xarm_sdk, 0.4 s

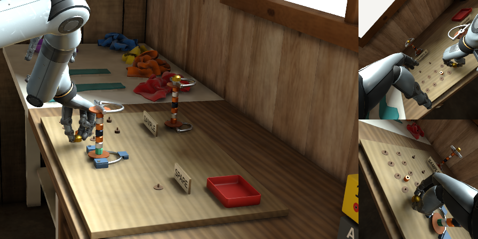R 485 152 55, -1 -1 -100, 89 46 -2, 18, tips 17 30 123, 25 64 124, 6 63 124, -14 43 56. L 442 300 240, -1 0 -100, -99 16 1, 96, tips 17 13 122, 29 -106 123, 6 -107 125, -18 -107 121. Base. Camera 116 -1359 630, 39 87 -32, 92 -39 7
right.set_servo_cartesian([485.1, 152.1, 54.5, -179.0, 0.2, 117.7])
right.set_gripper_position(157)
right.move_thumb(16.8, 29.7, 122.8)
right.move_index(25.1, 64.5, 124.4)
right.move_middle(5.6, 63.3, 124.1)
right.move_ring(-13.6, 43.0, 56.3)
left.set_servo_cartesian([442.0, 299.5, 240.3, 179.4, 0.0, -99.3])
left.set_gripper_position(850)
left.move_thumb(16.9, 12.7, 121.9)
left.move_index(29.1, -106.0, 123.5)
left.move_middle(5.6, -106.9, 124.6)
left.move_ring(-18.0, -107.0, 121.0)
base.move(0.0, 0.0, 0.0)

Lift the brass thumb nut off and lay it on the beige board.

right.set_servo_cartesian([484.3, 152.9, 35.7, -179.2, 0.1, 117.8])
right.set_gripper_position(27)
right.move_thumb(18.5, 40.7, 119.8)
right.move_index(24.2, 58.3, 122.7)
right.move_middle(5.6, 59.4, 122.6)
right.move_ring(-13.5, 43.1, 56.3)
left.set_servo_cartesian([441.1, 300.3, 240.1, 179.5, 0.0, -99.3])
